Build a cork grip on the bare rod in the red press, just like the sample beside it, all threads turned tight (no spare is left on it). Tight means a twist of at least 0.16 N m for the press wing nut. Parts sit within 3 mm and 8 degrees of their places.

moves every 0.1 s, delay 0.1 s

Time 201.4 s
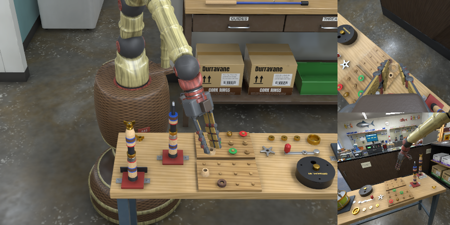C535 R536733539529590467425500434030e477638655

R493446507500509500500
R490448510501509500500
R486450514500509499500
R482455519500509499500
R476464526500509500500
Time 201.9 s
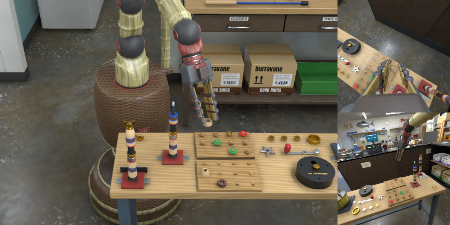C535 R530706546524589462415500448030e472630668

R472474531501508500500
R467487535501508500500
R465497537501508501500
R467505536501506501500
R472509532501505500500
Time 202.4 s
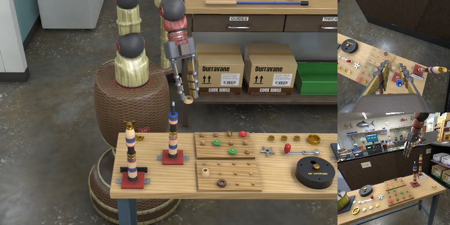C535 R513701564518589459408500460030e463624689

R478511524501504500500
R483511518501503501500
R488509512
R492507508
R495504505
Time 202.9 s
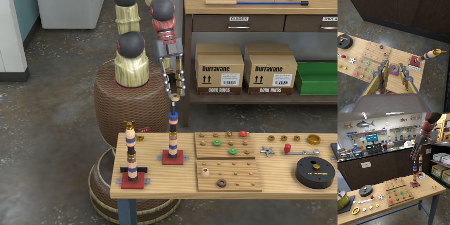C535 R505706572516590459406500465030e459623697

R497502503
R498500502
hold
hold
R498504502
R498509502
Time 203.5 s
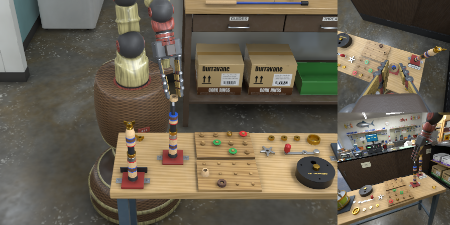C535 R505707573516590459406500465030e459623698

R498512502
R498512501
R499510500
R499507500
R499508501
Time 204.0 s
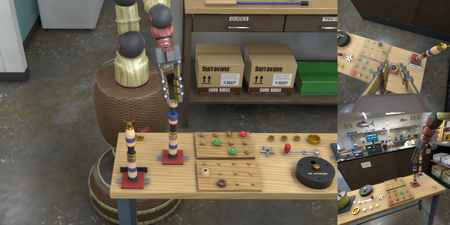C535 R504714573516590459406500465030e459624697

R499511501
R499513501
R499514501
R499512501
R498509501
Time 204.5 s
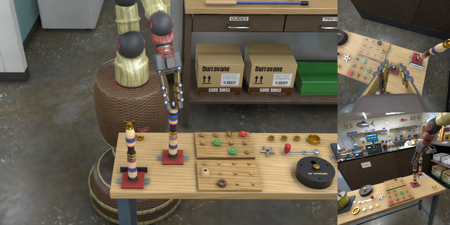C535 R504721573515590459406500465030e460625695

hold
hold
R499499501
hold
hold
hold
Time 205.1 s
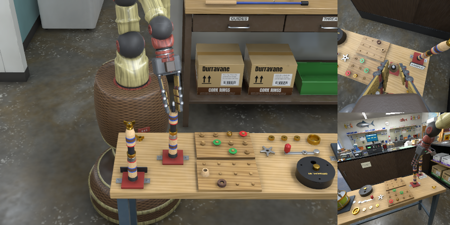C535 R504723573515590459406500465030e460625695

R499498501500500500513
hold
hold
R499499500
hold
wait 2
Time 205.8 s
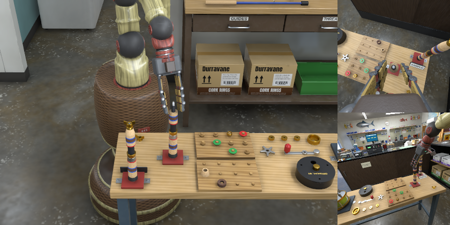C535 R504723573515590459407500465043e460625694

hold
R497498506
R495497514
R495494524
R498491532
R507490532501500500500
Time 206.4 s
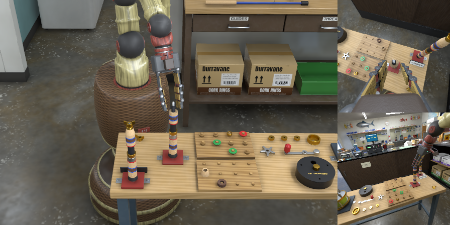C535 R503722580515590459407500465043e457624703

R518490525503500501500
R525493514505500501500
R527497503505500501500
R526505491506500501500
R525516481507500502500
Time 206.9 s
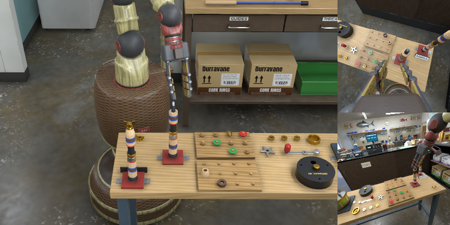C535 R514719589513592464406500465043e459624700

R523527473508500502500
R520534468508500503500
R516536467509500503500
R514537466509500503500
R512537465509500502500
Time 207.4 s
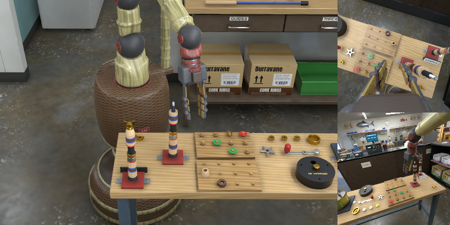C535 R526736573507598480406500465043e475631670

R510538465509500502500
R509537467508500502500
R508535469506500502500
R507529474504500502500
R505522479503500501500
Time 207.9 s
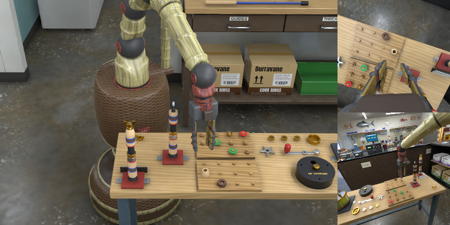C535 R532757555502600496406500465043e488649643

R503515485502500500500
R501510490501500500500
R500506494
R500503496500500500500
R500501498
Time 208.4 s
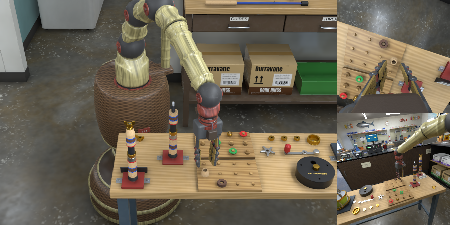C535 R534765548500600500406500465043e490655636

hold
R499499500
hold
hold
R499506501
R499515502
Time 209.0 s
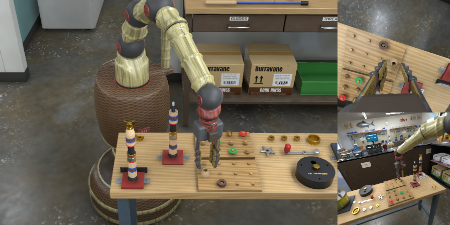C535 R534765548500600500406500465043e491656635

R498520502
R499518502
R499512502
R499506501
hold
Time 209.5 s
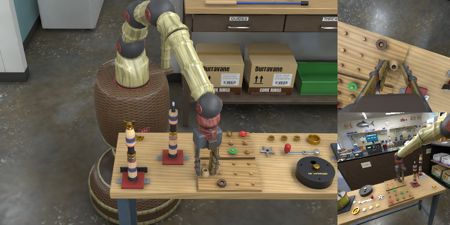C535 R534775548500600500406500465043e492659634

hold
hold
R499498501500500500478
hold
hold
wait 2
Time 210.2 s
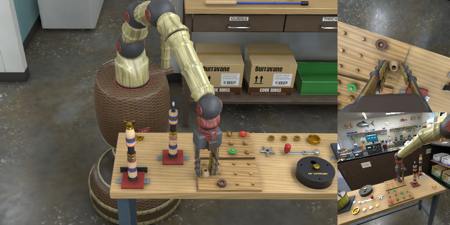C535 R534775548500600500406500465036e492659634

hold
hold
hold
hold
R498499501500500500504
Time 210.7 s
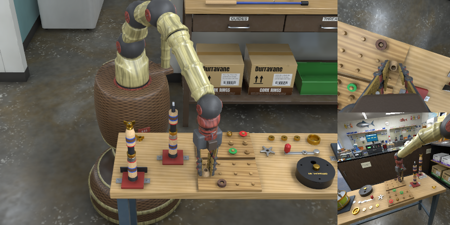C535 R534775548500600500406500465028e492659634

hold
hold
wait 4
R498491501
R497480502
R495466504500500500504
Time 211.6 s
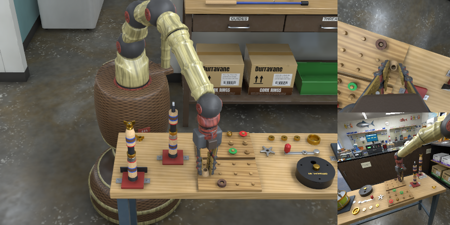C535 R534771548500600500406500465024e491657635

R491457507
R488451510
R486448512
R484447512
R483448513
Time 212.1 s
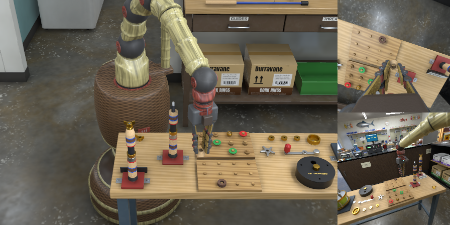C535 R528746553500600499406500465024e484645645

R482449514
R481448515
R480449515
R479451516
R477456517
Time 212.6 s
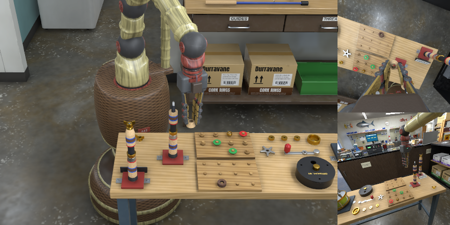C535 R518720561500600499406500465023e476634657

R477462518
R479472516
R482481514
R486491510
R489496508
